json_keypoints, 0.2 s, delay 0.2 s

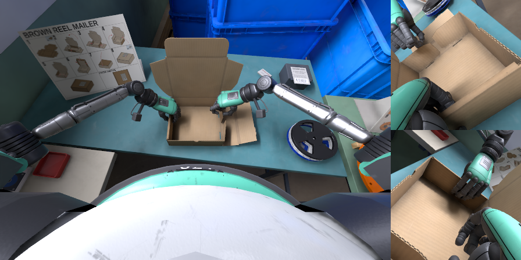R 419 -110 71, 1 13 -99, 9 99 14, 7, tips 18 32 106, 18 63 108, 6 44 78, -10 40 66, -22 39 60. L 411 111 33, 0 0 -100, 0 100 0, 6, tips 16 -36 123, 21 -56 125, 5 -57 125, -12 -60 121, -27 -58 109. Base. Head 0 63. Camera 69 0 627, 44 0 -90, 0 -100 0
{"right": {"points": [416.7, -125.9, 189.5, 417.3, -122.9, 68.8, 419.7, -96.5, 72.5], "thumb": [17.6, 31.5, 106.1], "index": [17.7, 62.9, 108.0], "middle": [5.9, 43.5, 78.1], "ring": [-10.0, 40.0, 65.7], "little": [-21.6, 39.4, 59.8]}, "left": {"points": [411.4, 111.7, 152.6, 411.3, 124.1, 32.6, 411.4, 98.5, 32.7], "thumb": [15.5, -36.0, 123.2], "index": [21.1, -56.4, 125.3], "middle": [4.6, -56.7, 125.2], "ring": [-12.1, -59.7, 121.0], "little": [-27.2, -58.2, 108.9]}, "base": [0.0, 0.0, 0.000], "head": [0.001, 1.101]}

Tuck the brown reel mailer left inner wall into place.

{"right": {"points": [416.8, -126.0, 208.0, 417.1, -122.9, 87.3, 419.5, -96.6, 90.9], "thumb": [17.6, 31.3, 106.1], "index": [17.7, 62.5, 107.8], "middle": [5.9, 43.4, 74.3], "ring": [-10.1, 39.7, 65.2], "little": [-21.1, 39.4, 59.1]}, "left": {"points": [411.5, 112.1, 151.7, 411.4, 121.7, 31.7, 411.5, 101.7, 31.7], "thumb": [15.5, -42.6, 121.3], "index": [20.9, -52.1, 124.0], "middle": [4.7, -52.2, 123.3], "little": [-26.8, -57.4, 108.6]}}
